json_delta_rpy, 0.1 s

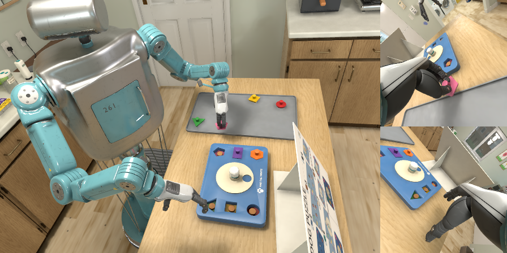R 542 -73 162, 0 0 -100, 70 71 0, 96, tips 15 -12 123, 21 106 124, 4 106 125. L 310 326 85, -1 0 -100, -78 63 1, 7, tips 16 -36 124, 24 -57 125, 7 -58 125. Base. Camera 931 -263 883, -60 41 -68, 66 74 -14

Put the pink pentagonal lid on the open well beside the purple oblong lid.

{"left": {"position": {"x": 14.7, "y": -16.6, "z": -0.8}, "rotation": {"roll": -0.2, "pitch": 0.0, "yaw": 2.4}, "grip": 0.00}}
